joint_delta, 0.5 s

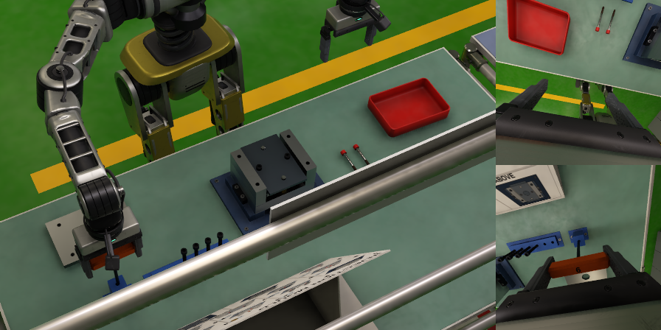R joints 104 45 -107 38 -79 94 -3, 550 -477 1089, -1 0 -100, -9 -100 0, 89. L joints 120 57 -104 117 -70 93 -127, 371 224 1131, 0 0 -100, -11 -99 0, 110. Torso joints 476. Base. Camera 1295 -699 2374, -49 35 -80, 56 83 2

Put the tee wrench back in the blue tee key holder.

R459517505525504453509490 L500500500500500500500501
